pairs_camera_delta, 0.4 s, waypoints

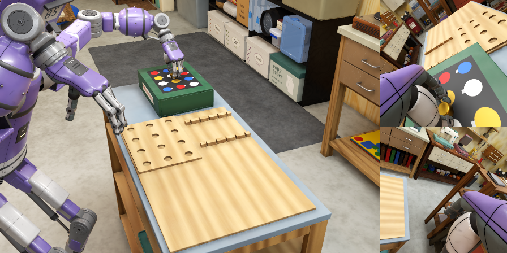R -192 -14 817, 2 85 53, 96 13 -26, 96, tips 15 -12 123, 21 106 124, 4 106 125, -13 107 122. L -70 -219 1711, 4 84 54, -55 -43 72, 17, tips 14 -28 124, 24 -61 125, 6 -60 125, -10 -43 56. Base. Camera 825, -2 -85 -53

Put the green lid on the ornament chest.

R: position x=+0 y=+0 z=+0 rotation rx=-0.1 ry=+0.0 rz=+0.1 | L: position x=-1 y=+1 z=+0 rotation rx=+0.1 ry=-0.1 rz=+0.3 grip=+5 thumb thumb_x=+0 thumb_y=+3 thumb_z=+0 index index_x=+0 index_y=-3 index_z=+0 middle middle_x=+0 middle_y=-3 middle_z=+0 ring ring_x=+0 ring_y=+1 ring_z=+0 | base forward=+0 left=+0 turn_left=+0.0
